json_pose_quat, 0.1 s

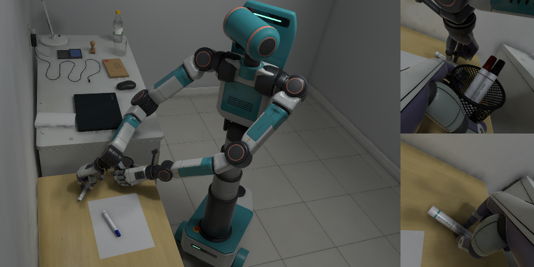R 524 -464 19, 1 0 -100, 28 -96 0, 0, tips 15 37 122, 16 67 123, 7 33 74, -7 29 64, -17 31 57. L 375 -378 56, -37 -79 -50, -91 42 0, 78, tips 15 -4 122, 21 -100 120, 4 -93 123, -12 -93 120, -28 -92 103. Camera 1488 369 1267, -76 -28 -59, -44 89 13
{"right": {"position": [0.524, -0.464, 0.019], "rotation": [0.000, 0.990, 0.143, 0.003], "gripper": 0.000, "thumb": [0.015, 0.037, 0.122], "index": [0.016, 0.067, 0.123], "middle": [0.007, 0.033, 0.074], "ring": [-0.007, 0.029, 0.064], "little": [-0.017, 0.031, 0.057]}, "left": {"position": [0.375, -0.378, 0.056], "rotation": [0.424, 0.465, -0.730, 0.269], "gripper": 0.078, "thumb": [0.015, -0.004, 0.122], "index": [0.021, -0.100, 0.120], "middle": [0.004, -0.093, 0.123], "ring": [-0.012, -0.093, 0.120], "little": [-0.028, -0.092, 0.103]}}

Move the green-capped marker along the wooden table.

{"right": {"position": [0.524, -0.464, 0.023], "gripper": 0.011, "thumb": [0.015, 0.026, 0.122], "index": [0.015, 0.074, 0.123], "middle": [0.007, 0.034, 0.077], "ring": [-0.008, 0.028, 0.068], "little": [-0.017, 0.031, 0.061]}, "left": {"rotation": [0.423, 0.465, -0.730, 0.269], "gripper": 0.063, "thumb": [0.016, -0.022, 0.121], "index": [0.022, -0.096, 0.121], "middle": [0.004, -0.085, 0.123], "ring": [-0.012, -0.092, 0.120]}}
